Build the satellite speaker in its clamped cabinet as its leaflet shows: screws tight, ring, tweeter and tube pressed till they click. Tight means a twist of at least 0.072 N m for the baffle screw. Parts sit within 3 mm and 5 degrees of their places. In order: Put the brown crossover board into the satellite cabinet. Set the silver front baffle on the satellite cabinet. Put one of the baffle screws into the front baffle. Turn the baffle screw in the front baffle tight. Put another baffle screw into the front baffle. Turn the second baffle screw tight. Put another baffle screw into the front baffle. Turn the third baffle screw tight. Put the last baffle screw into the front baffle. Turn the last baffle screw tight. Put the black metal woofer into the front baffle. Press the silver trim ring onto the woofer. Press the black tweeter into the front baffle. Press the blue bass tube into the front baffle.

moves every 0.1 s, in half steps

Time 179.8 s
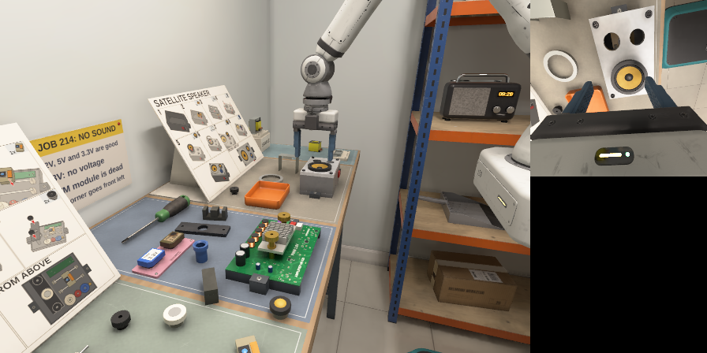C520 R533566460500600500591500459083e585436430

R408496550
R405508551
R408522550
R426546539
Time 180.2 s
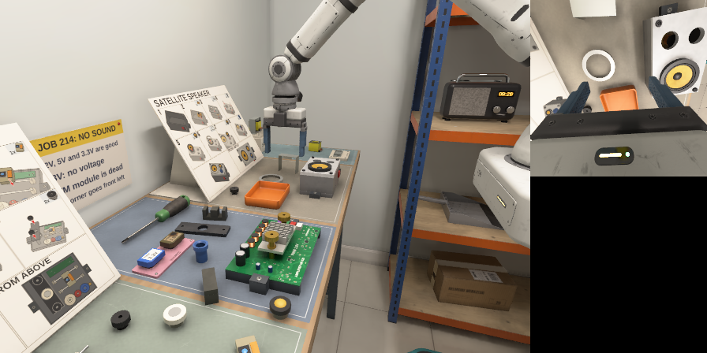C520 R511567471501600500591499459095e574449436

R447568529
R472570515
R490560507
R498544501
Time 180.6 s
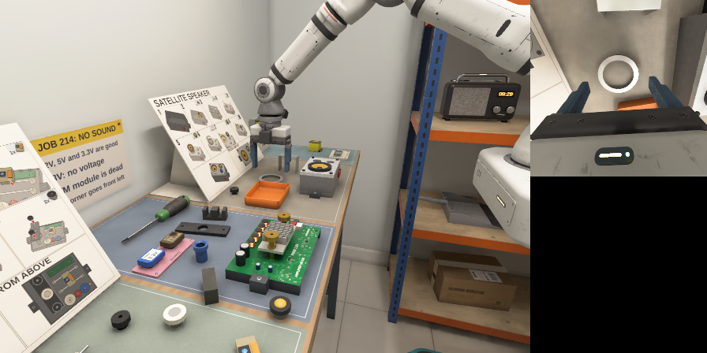C520 R504581476501600500591499459095e566463440

R500530500
R500514500
R500504500
hold
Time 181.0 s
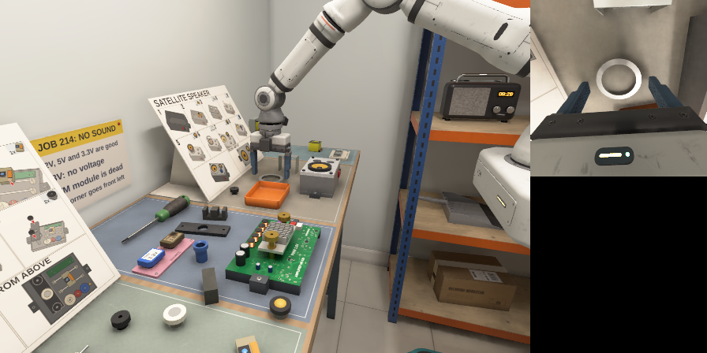C520 R504585476500600500591500459095e565465441

hold
R502502499
R502506499
R501508502
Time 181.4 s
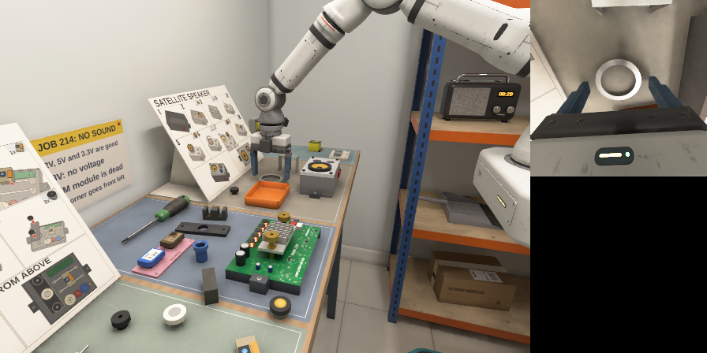C520 R504586476500600500591500459095e565465441

R501510502
R501510502
R503510501
hold
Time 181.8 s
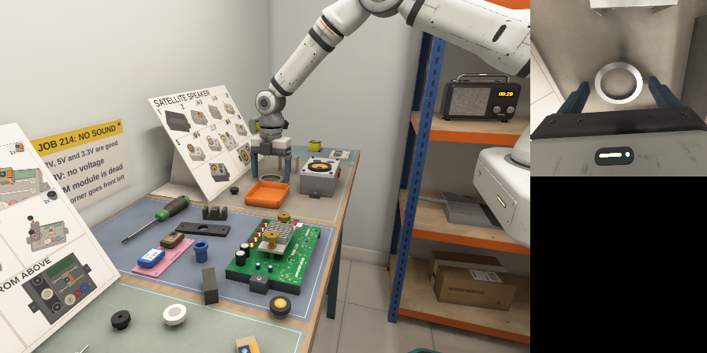C520 R504588476500600500591500459095e565467442

R500504500
R500500500500500500468
hold
hold
